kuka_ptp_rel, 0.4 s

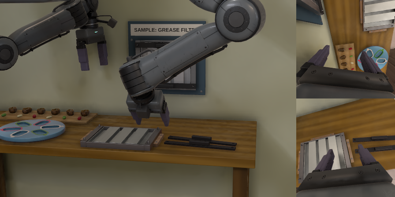R joints -14 59 -73 126 63 -40 -148, 251 -266 75, 68 -5 -73, -6 -100 0, 73. L joints 20 -10 -33 94 21 -114 87, 463 -22 200, -1 -11 -99, -95 31 -3, 94. Torso joints 589. Camera -1105 -565 460, 95 22 -23, 22 -98 -2

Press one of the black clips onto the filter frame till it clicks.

R: PTP_REL {A1 -2.04, A2 14.52, A3 0.85, A4 -2.29, A5 -8.44, A6 5.23, A7 20.39}
L: PTP_REL {A1 -0.04, A2 0.07, A3 0.00, A4 0.10, A5 -0.01, A6 -0.06, A7 -0.01}
